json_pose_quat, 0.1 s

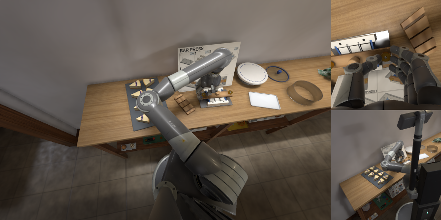R 546 98 89, 0 0 -100, -24 97 0, 22, tips 0 -23 176, 30 19 177, 0 22 178, -30 20 177. Base. Camera 0 178 755, 44 16 -88, 34 -94 0
{"arm": {"position": [0.546, 0.098, 0.089], "rotation": [0.000, 0.119, -0.993, 0.001], "gripper": 0.022, "thumb": [0.000, -0.023, 0.176], "index": [0.030, 0.019, 0.177], "middle": [0.000, 0.022, 0.178], "ring": [-0.030, 0.020, 0.177]}, "base": [0.000, 0.000, 0.000]}

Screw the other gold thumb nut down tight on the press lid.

{"arm": {"position": [0.546, 0.097, 0.086], "rotation": [0.000, 0.151, -0.989, 0.001], "gripper": 0.024, "thumb": [0.000, -0.025, 0.176], "index": [0.030, 0.021, 0.177], "middle": [0.000, 0.024, 0.178], "ring": [-0.030, 0.022, 0.177]}}
